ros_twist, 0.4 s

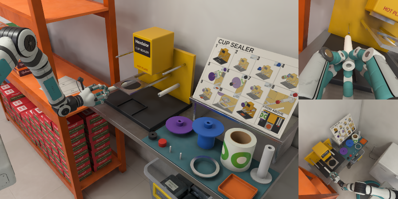R 686 348 914, 99 15 -5, 9 -83 -55, 16, tips 0 -15 146, 15 -5 147, 9 13 147, -10 13 146, -15 -5 146. Base. Camera 176 -769 1619, 49 69 -53, 81 -58 0

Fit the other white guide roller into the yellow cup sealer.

twist: {linear: {x: 0.019, y: 0.009, z: 0.000}, angular: {x: 0.01, y: -0.08, z: -0.02}}
gripper: {position: 0.001}
thumb: {thumb_x: 0.000, thumb_y: 0.000, thumb_z: 0.000}
index: {index_x: 0.000, index_y: 0.000, index_z: 0.000}
middle: {middle_x: 0.000, middle_y: 0.000, middle_z: 0.000}
ring: {ring_x: 0.000, ring_y: 0.000, ring_z: 0.000}
little: {little_x: 0.000, little_y: 0.000, little_z: 0.000}
cmd_vel: {linear: {x: 0.000, y: 0.000}, angular: {z: 0.000}}
